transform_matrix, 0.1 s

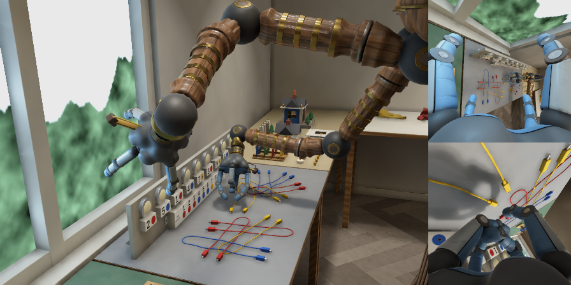R 706 -135 64, -9 64 -76, -11 75 65, 0, tips 0 18 152, 22 0 179, 0 -24 111, -22 0 179. L 705 455 439, 61 -61 -51, 56 -13 82, 195, tips 0 110 179, 110 0 179, 0 -110 179, -110 0 179. Base. Camera 186 1276 747, 37 -88 -29, -93 -38 -3
right matrix: -0.990 -0.110 -0.093 0.706 -0.144 0.753 0.642 -0.135 -0.001 0.648 -0.761 0.064; gripper: 0.000; thumb: 0.000 0.018 0.152; index: 0.022 0.000 0.179; middle: 0.000 -0.024 0.111; ring: -0.022 0.000 0.179
left matrix: 0.563 0.560 0.608 0.705 0.783 -0.128 -0.608 0.455 -0.263 0.819 -0.511 0.439; gripper: 0.195; thumb: 0.000 0.110 0.179; index: 0.110 0.000 0.179; middle: 0.000 -0.110 0.179; ring: -0.110 0.000 0.179
base: 0.000 0.000 0.000

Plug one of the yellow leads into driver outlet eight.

right matrix: -0.990 -0.109 -0.089 0.706 -0.141 0.760 0.635 -0.135 -0.002 0.641 -0.768 0.061; thumb: 0.000 0.022 0.148; middle: 0.000 -0.026 0.114
left matrix: 0.564 0.560 0.608 0.704 0.783 -0.127 -0.609 0.455 -0.263 0.819 -0.510 0.439
